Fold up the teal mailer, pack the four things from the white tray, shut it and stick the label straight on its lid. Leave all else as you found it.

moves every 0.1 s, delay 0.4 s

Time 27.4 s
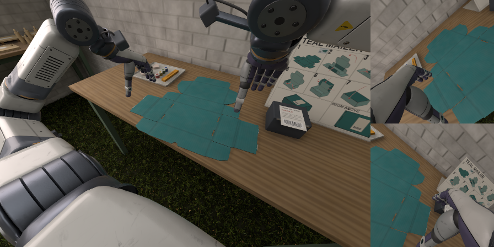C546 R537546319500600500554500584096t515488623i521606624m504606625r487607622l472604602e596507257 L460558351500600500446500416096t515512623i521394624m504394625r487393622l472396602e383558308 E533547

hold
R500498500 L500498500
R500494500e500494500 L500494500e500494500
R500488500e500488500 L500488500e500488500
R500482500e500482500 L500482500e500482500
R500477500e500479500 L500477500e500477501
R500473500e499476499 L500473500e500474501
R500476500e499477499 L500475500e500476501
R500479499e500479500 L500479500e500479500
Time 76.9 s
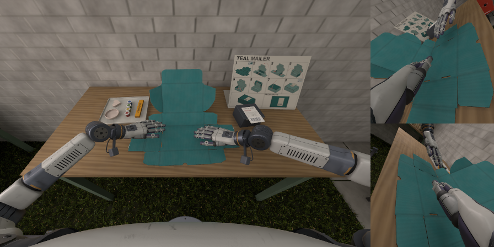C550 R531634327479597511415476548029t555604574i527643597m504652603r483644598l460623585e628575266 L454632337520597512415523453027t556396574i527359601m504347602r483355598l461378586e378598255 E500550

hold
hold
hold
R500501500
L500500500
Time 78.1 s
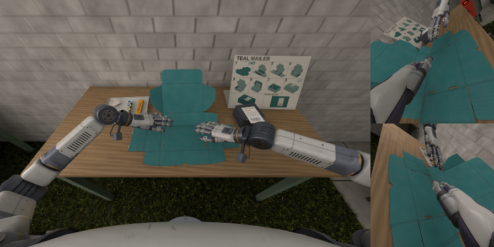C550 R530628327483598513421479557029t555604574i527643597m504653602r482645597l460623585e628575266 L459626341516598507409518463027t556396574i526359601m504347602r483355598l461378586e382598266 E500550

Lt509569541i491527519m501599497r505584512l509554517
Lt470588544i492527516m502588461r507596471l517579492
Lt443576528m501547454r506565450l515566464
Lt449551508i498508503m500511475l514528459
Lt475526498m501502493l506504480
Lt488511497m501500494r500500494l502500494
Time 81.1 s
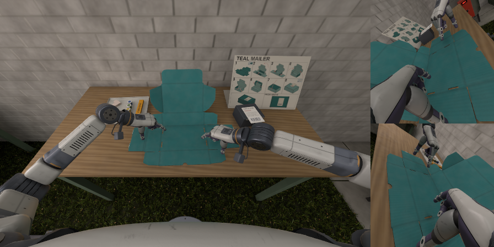C550 R530628327484598512423480560068t515489623i515601625m506543575r490540566l479539559e628576266 L461627341515599506408517464068t515510624i515398625m506456574r490460566l479461560e383598268 E500550

R489501491497521501500t501509485i500499497 L523502507500509504500t500490485i500501497
R489501491497521500500t500504492 L524502507499509504500t500495496i500502498
R489502490497521500500t499500500i500498499 L524502507499508504500t500494503i501509496m500500498r500500498l500499498
R489502490497520500500t500505500i501495499m500500498r500501498l500500499 L524503507499507504500t500498497i500500499m500500499r499500500l500499500
R489502490497520500500t500502498i500501500m500500499r500501500l501500500 L522506507499507503500t500496496i500502500r500500499l500500499
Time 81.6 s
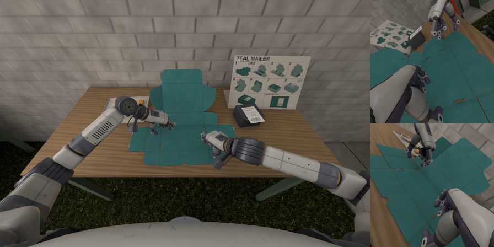C550 R524629321487598512453483587033t516513613i516579609m506543575r490540566l479539559e621589266 L474628345508600503402508480034t516488614i516421609m506456574r490460566l479461560e394599280 E500550

R489502490497520500500i500501500r500500501e466525508 L521508507500506503500t500501495i499496501m500500501r500500501l500500501
R488504490497520500500t500499499m500500501l500500501e464524507 L519512506500504502500t500502498
R489507491497520500500i500501500e465523504 L517515505
R491517493498516500500e474520497 L515518505t500501499
R495525495499510500500e486514492 L513517505
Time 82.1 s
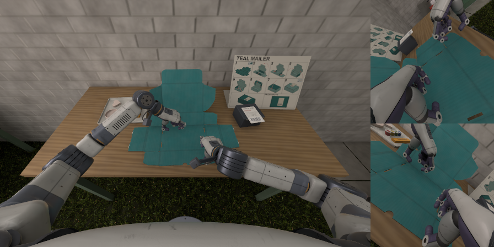C550 R518630316490599511488487598027t516518607i516576607m506543573r490540565l479539559e607604268 L485630349501600500400501493025t516482609i516425607m506456573r490460565l479461559e406599291 E500550

R498520497499505500500e495508493 L509511503
Re498503497
L500500500
hold
hold
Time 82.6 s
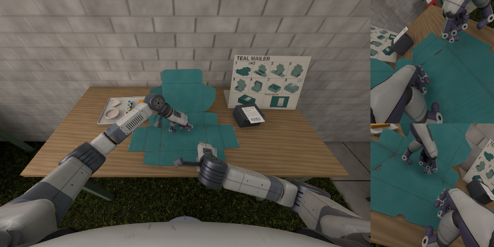C550 R514637312493599510514491599028t516517607i516577607m506543574r490540566l478539560e593614268 L493638351500600500400500496029t516484607i516423607m506456574r490460566l478460559e415600294 E500550

hold
hold
hold
R500499501
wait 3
R500507499 L500508500
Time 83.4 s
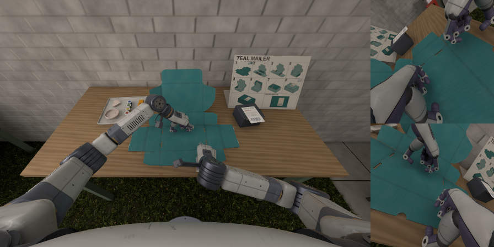C550 R514638312492599510515491598028t516517607i516578607m506543574r490540566l478539560e593615268 L494638351500600500400500496029t516484607i516423607m506456574r490460566l478460559e415600294 E500550

R500512499 L500515500
R501514500 L500518500
R500510501 L500514500
R500507501 L500512500
R500504503 L500515499
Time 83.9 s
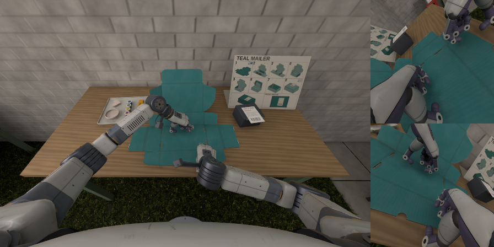C550 R514639312493599510515492598028t516517607i516578607m506543574r490540566l478539560e593615267 L494640352500600500400500496029t516484607i516423607m506456574r490460566l478460559e416601294 E500550

R500503507 L500516500
R500502510 Li500500501
R500502512
R500502511 Lt500501501
R501501508502499503500
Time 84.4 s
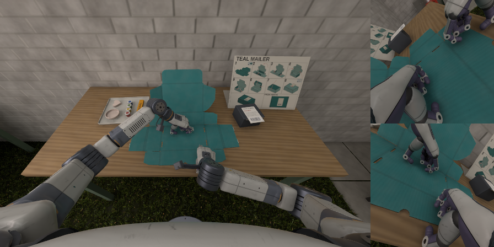C549 R514643313492599510515491598028t516517607i516578607m506543574r490540566l478539560e594616267 L494643353500600501400500495028t516483606i516422607m506456574r490460566l478460559e417602294 E500550

R501501506504499506500 Li500501502
R502500505505499508500t501501499
R502499505506499508500 Lt500502501
R502499505507499510500t502502499e518493488
R501498505508498513500 L500516499
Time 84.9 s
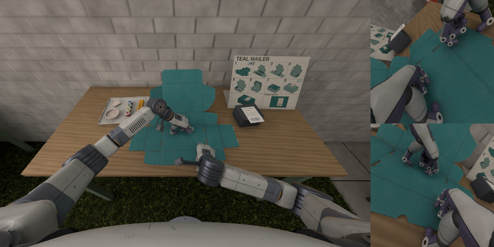C549 R514642317490599511514490599030t515515607i516578607m506543574r490540566l478539560e594615268 L494643353500600502400500495028t516483607i516422607m506456574r490460566l478460559e417602294 E500550

R501497505508497514500
R501497505508496513500t502503498
R500497505506494509500 Lt499501500i499499501
R499498506503492504500t502504498
R498498507502491501500t501503498
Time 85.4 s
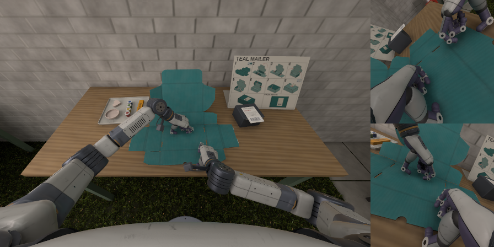C549 R514641317472594521513482597030t516515607i516578607m506543574r490540566l478539560e603613261 L494643353500600502400500495029t516484607i516423607m506456574r490460566l478460559e417602294 E500550

R497499507502491501500t501503498 Li499499502
R497499507502491501500
R496499507502491500500
R496499507502490500500t501503498 Li500498502
R496499507501489500500 Lt500500501
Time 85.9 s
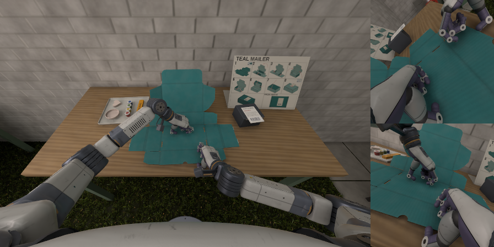C549 R513640317460589523503476597029t516516607i516578607m506543574r490540566l478539560e611608257 L494643353500600502400500495029t516484607i516423607m506456574r490460566l478460559e416602294 E500550

R496499507501489501500e508486511 Li499498502
R495499507501489501500
R495499506501489501500t500503499
R495499506501489500500 L500516499i500498502
R496499505500488500500 Li499498502
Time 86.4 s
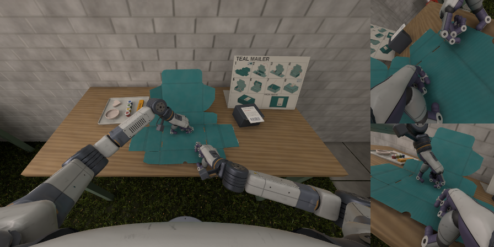C549 R511640316457588518486474595029t517516607i516578607m506543574r490540566l478539560e615603258 L494643353500600502400500495029t516484607i516423607m506456574r490460566l478460559e416602294 E500550

R496499505500488500500t499503499
R496499505500488500500
R496498505500489500500
R497496506500493499500 Li499497502
R498492507501498497500
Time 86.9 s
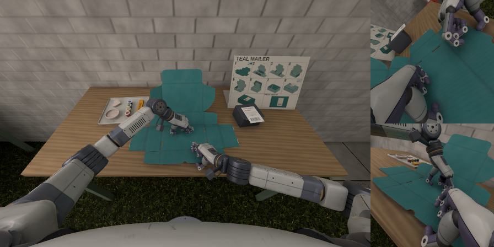C549 R509640316453588510467472590029t517517607i516578607m506543574r490540566l478539560e618597263 L494643353500600502400500495028t516483607i516423607m506456574r490460566l478460559e416602294 E500550

R498487508503501494500t498502498 Lt499501500
R498483511504502493500
R498481514504503493500
R498480518504504493500 Lt500501500
R498481521503505493500t498503498
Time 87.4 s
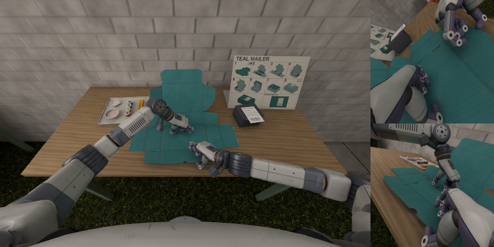C549 R508638316454589505456473586029t517516607i516578607m506543574r490540566l478539560e619591268 L494643353500600502400500495028t516483607i516423607m506456574r490460566l478460559e416602294 E500550

R499484522501506493500e488495522
R499491518500504495500t498503498e491495517
hold
Rt498501499
Lt500501501
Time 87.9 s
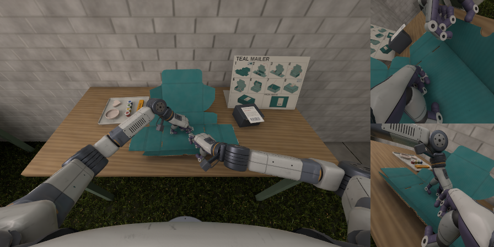C549 R508628322467593513458473587029t517517607i516578607m506543574r490540566l478539560e616590275 L494643353500600502400500495028t516483607i516423607m506456574r490460566l478460559e416602294 E500550

Rt498500499
R502501511500503498500t499499499
R503501522499508496500 Li499497502
R506501532497511494500
R508504536496512492500t498499499
R510504536497512492500
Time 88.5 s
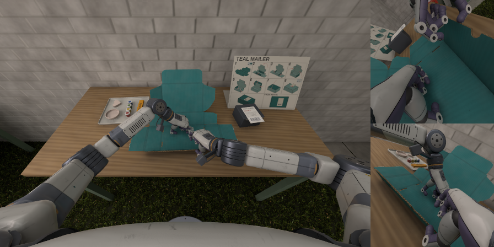C549 R508627324470595514459474588027t516518606i516578607m506543574r490540566l478539560e614589279 L494643353500600501400501495028t516483607i516423607m506456574r490460566l478460559e417602294 E500550

R511507533499512493500t498499499e486498515
R512510531500511495500
R512513529500511497500 Lt500502500
R510514525500508499500 Li499496502
R507515520500505500500t498499499
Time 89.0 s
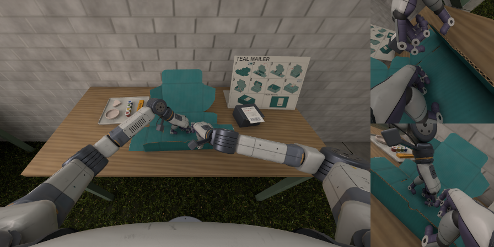C549 R511627336483597514473482594028t516517607i516578607m506543574r490540566l478539560e607590286 L494643353500600501400500495028t516483607i516423607m506456574r490460566l478460559e417602294 E500550

R504513515
R503512512t497500499
R502508506
R501501499500499500500t497502499 Lt501502501
R497495488500495501500
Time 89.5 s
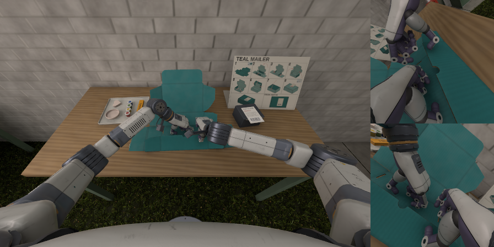C549 R515632348489598516486483598029t517516607i516578607m506543574r490540566l478539560e603591289 L494643353500600502400501495028t516483607i516422607m506456574r490460566l478460559e417602294 E500550

R492490477500490502500t497502499e511494496 Li499497503
R488491468500486504500e513494493 Lt501502501
R487496466499485505500
R489504467498485506500t501500499 Li499497502
R491510470497486507500
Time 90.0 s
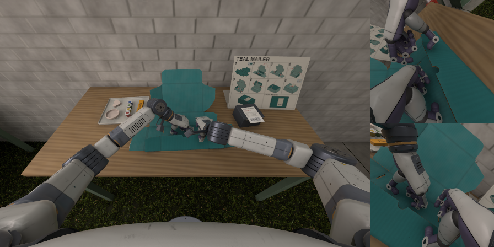C549 R515631346488598515485483597029t515517607i516578607m506543574r490540566l478539560e604591288 L494643353501600501400501496029t515483607i516422607m506456574r490460566l478460559e417602294 E500550

R495511479497489505500t502499500 Lt502502500
R497507491
R499503499
Rt501499500
R500502502500500501500
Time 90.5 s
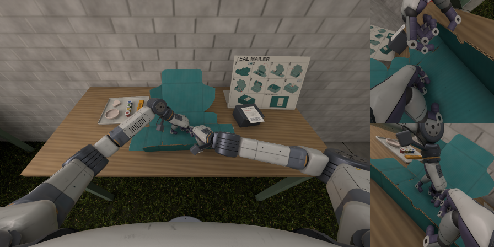C549 R509629329477597510463482591027t514518606i516578607m506543574r490540566l478539560e611590282 L494643353500600501400501496029t515484607i516423608m506456574r490460566l478460559e417602294 E500550

hold
Lt502501500
R501501503
hold
R501492503500494498500
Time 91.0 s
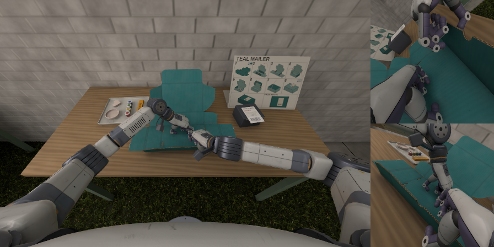C549 R508631325474596507459482590028t516517607i516578607m506543574r490540566l478539560e612590281 L494643353500600501400500496029t516484607i516423607m506456574r490460566l478460559e417602294 E500550

R500476503500483495500
R508467501501475492500
R523472497501473491500e524449502 Lt502501501
R539485493501474492500
R551495491501476493500 Lt502502501
R556501490500477494500
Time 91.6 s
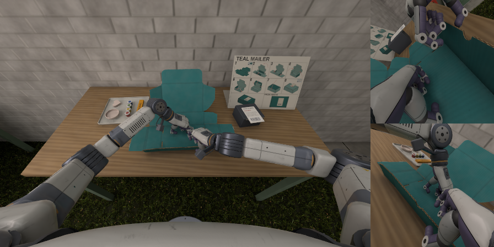C549 R508628325475597506454482587028t516517607i516578607m506543574r490540566l478539560e613585283 L494643353500600501400501496029t516484607i516422607m506456574r490460566l478460559e417602294 E500550

R557503490500477494500
R557504490500477493500
R557504489501478493500
R550513489501483494500
R537530490500493496500
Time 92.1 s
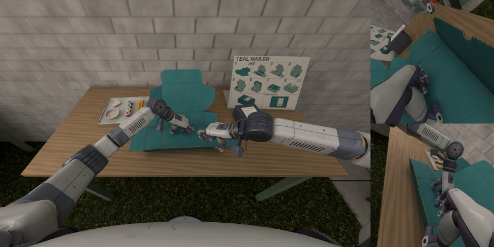C549 R527619321489599501417491555028t516517607i516578607m506543574r490540566l478539560e628564275 L494643353500600501400500496029t516484607i516422607m506456574r490460566l478460559e417602294 E500550

R520546493499503497500 Lt501501501i499498503
R508556495499511499500
R504547505499511500500
R507525519500507500500
R508507534500499499500e493505519
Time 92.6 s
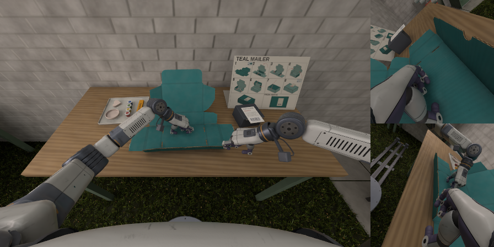C549 R553624314499600501404499527028t516517607i516578607m506543574r490540566l478539560e636557257 L494643353500600502400500496029t516484607i516422607m506456574r490460566l478460559e417602294 E500550

R503501540500492500500e490504527
R495499540500487500500 Li499497502
R489497537500485500500 Lt500501501
R483495533500484500500
R479494530500484500500
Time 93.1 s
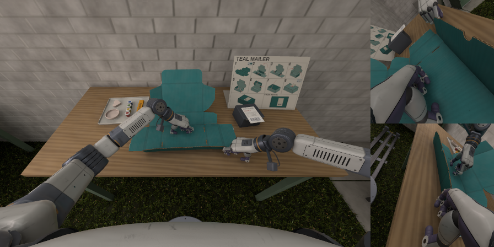C549 R557641319500600500408500538029t516517607i516578607m506543574r490540566l478539560e634562260 L494643353501600502400501496029t516484607i516423608m506456574r490460566l478460559e417602294 E500550

R475495525500484500500
R472496520500484500500i499500500
R470498513499484499500
R469499507499484499500
R470502499500485500500e480502521 Lt499501501
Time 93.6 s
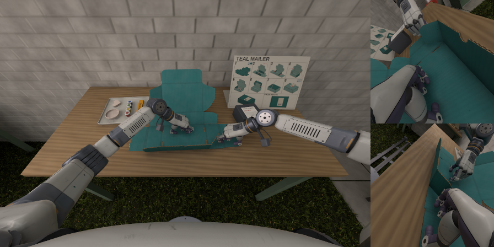C549 R551638336500600501401500513028t516517607i516577607m506543574r490540566l478539560e625566277 L494643353500600501400501496029t515484607i516423608m506456574r490460566l478460559e416602294 E500550

R472505492500488500500
R478507488500492500500
R485507488i500501500 Lt499500501
R497504498500500500500
R512498513499503500500
